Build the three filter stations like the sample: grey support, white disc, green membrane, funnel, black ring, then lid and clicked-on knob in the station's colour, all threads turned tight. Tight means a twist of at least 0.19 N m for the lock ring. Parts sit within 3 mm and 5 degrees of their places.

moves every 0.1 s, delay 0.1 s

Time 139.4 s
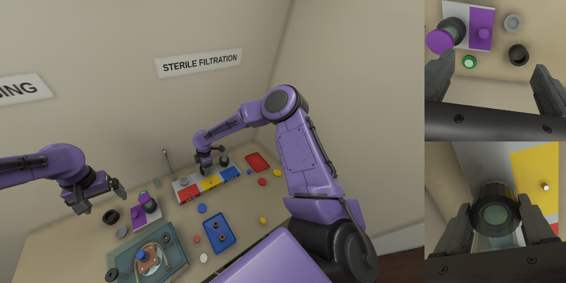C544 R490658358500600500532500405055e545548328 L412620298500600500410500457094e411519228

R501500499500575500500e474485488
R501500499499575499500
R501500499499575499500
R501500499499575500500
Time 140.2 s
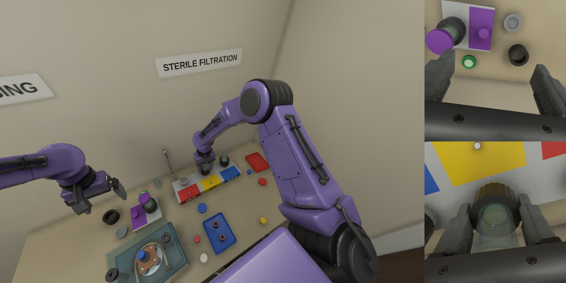C544 R491658359500600500404500472055e529539319 L412620298500600500410500457094e411519228

R500501499499575500500
R500501499500571500500
R500500499500553500500
R500500499500531500500
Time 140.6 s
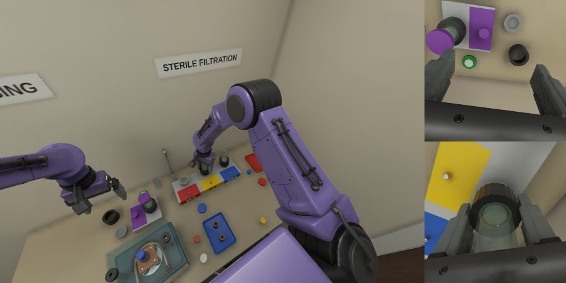C544 R490658359499600500412500548055e520538315 L412620298500600500410500457094e411519228

hold
R500500499500504500500
hold
hold
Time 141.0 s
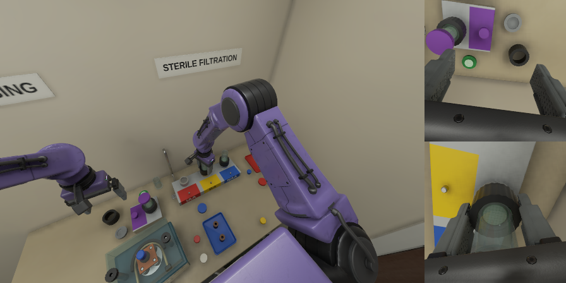C544 R490658359499600500423500563055e518538313 L412620298500600500410500457094e411519228

R500500499500520500500
R500501499500541500500
R500501499500559500500
R500501499500567500500
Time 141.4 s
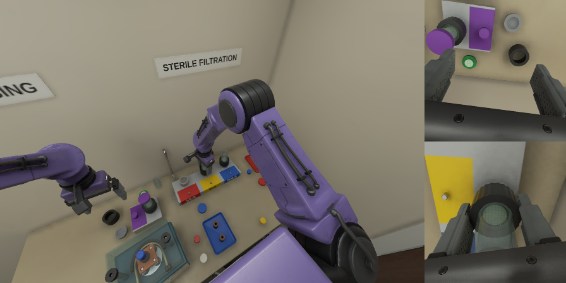C544 R490658359499600500439500579055e516538312 L412620298500600500410500457094e411519228

R500501499500569500500
R500501499500567499500
R500501499500549499500
R500501499500529499500
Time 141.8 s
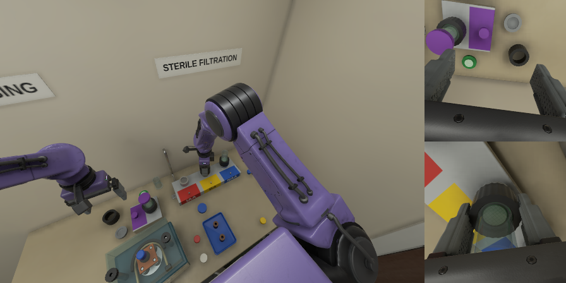C544 R490658359499600500498500600055e510539308 L412620298500600500410500457094e411519228

hold
hold
hold
hold
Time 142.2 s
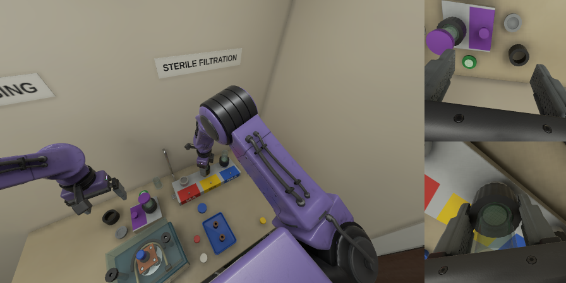C544 R490658359499600501523500597055e507540306 L412620298500600500410500457094e411519228

R500500499500477500510
R500500499500454500509
R500500500500434500500
R501500500500426500500e526496518
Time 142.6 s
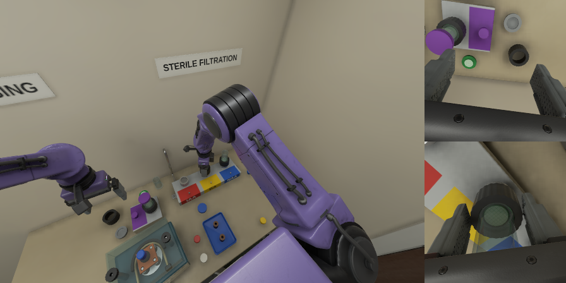C544 R490658358499600500497500600064e509539307 L412620298500600500410500457094e411519228

R501500501500423500500
R500499501500423500500
R499499501500422500500
R499499500500423500500
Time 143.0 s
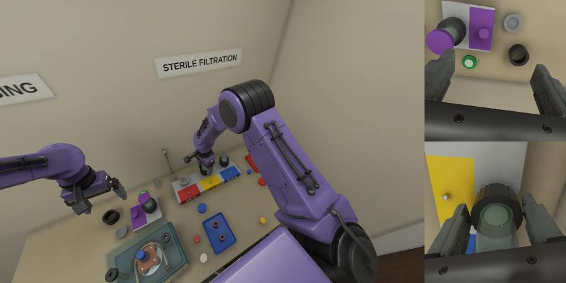C544 R490659358500600500426500567064e516538312 L412620298500600500410500457094e411519228

R500500500500422500500
R500500500500423500500
R500500500500422500500e530506517
R500500500500423500500
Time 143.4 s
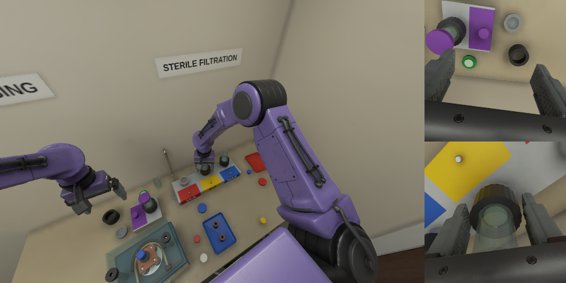C544 R491659358500600499400500500064e524539317 L412620298500600500410500457094e411519228

R500500500500423500500
R500499500500423501500
R500499500500422501500
R500500500500430500485
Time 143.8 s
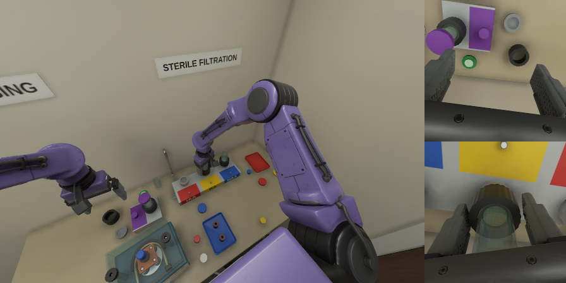C544 R490658358500600499432500427064e533541322 L412620298500600500410500457094e411519228

R500500500500468500500
R500500501500514500500e496498498
R499500499500551500500
R499500499500569500500
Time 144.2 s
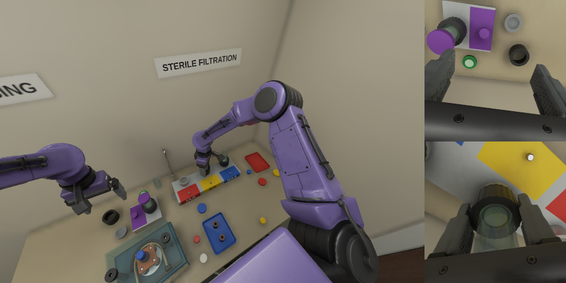C544 R490658358500600499467499406055e538543325 L412620298500600500410500457094e411519228

R499500500500576500500
R499500500500578500500
R500500500500578500500e473492485
R500500500500578500500
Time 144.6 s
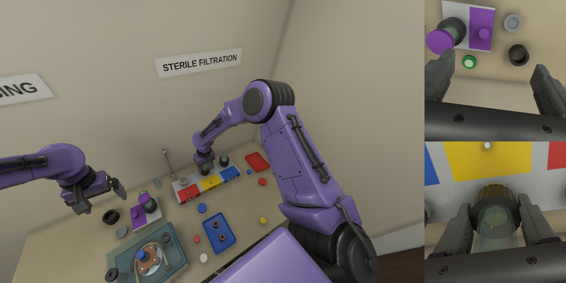C544 R490659358500600499410500457055e530540321 L412620298500600500410500457094e411519228

R500500500500578500500
R500500500500484500500
R500500501500460501493
R500500500500450501504
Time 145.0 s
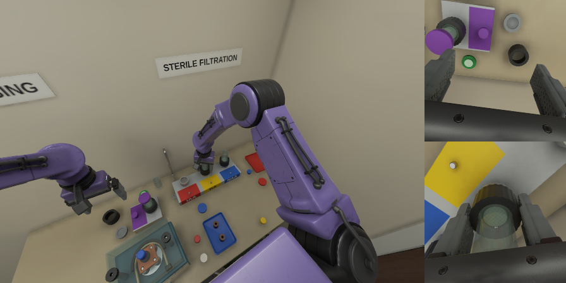C544 R491659359500600500400500505055e523538317 L412620298500600500410500457094e411519229

hold
R500500500
R500500500500505500500
R500500500499524501500
